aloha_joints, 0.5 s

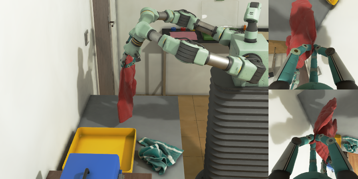R joints 109 22 -91 67 -115 89 68, 697 -107 1169, 47 18 -87, -63 76 -18, 3, tips 0 -5 146, 5 7 146, -13 6 146. L joints 113 20 -99 66 -108 84 81, 698 99 1168, 47 -16 -86, 51 85 12, 0, tips 0 6 147, 7 -8 148, -7 0 147. Torso joints 371. Base. Camera 447 1830 1891, 10 -89 -45, -99 -10 -2
[1.972, 0.350, -1.730, 1.158, -1.888, 1.462, 1.407, 0.00, 0.000, 0.006, 0.147, 0.007, -0.008, 0.148, -0.007, 0.000, 0.147, 1.907, 0.379, -1.594, 1.163, -2.008, 1.555, 1.188, 0.02, 0.000, -0.005, 0.146, 0.005, 0.007, 0.146, -0.013, 0.006, 0.146, 0.371, 0.000, 0.000, 0.000]

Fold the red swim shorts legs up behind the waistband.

[1.912, 0.329, -1.710, 1.080, -1.941, 1.327, 1.417, 0.32, 0.000, -0.024, 0.125, -0.029, 0.017, 0.113, 0.030, 0.017, 0.112, 1.853, 0.338, -1.576, 1.075, -2.068, 1.426, 1.226, 0.26, 0.000, 0.023, 0.125, -0.027, -0.015, 0.114, 0.021, -0.012, 0.117, 0.371, 0.000, 0.000, 0.000]
